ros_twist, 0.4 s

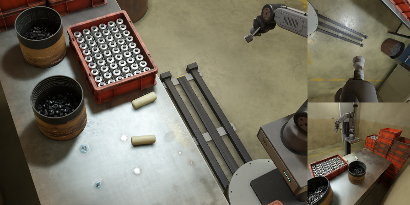R 108 -411 341, 19 -30 -94, 62 -70 35, 40. Base. Camera 1014 543 1734, -26 -49 -83, -91 41 4

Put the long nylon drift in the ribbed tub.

twist: {linear: {x: 0.190, y: -0.158, z: -0.141}, angular: {x: -0.20, y: 1.25, z: 1.71}}
gripper: {position: 0.040}
cmd_vel: {linear: {x: 0.000, y: 0.000}, angular: {z: 0.000}}
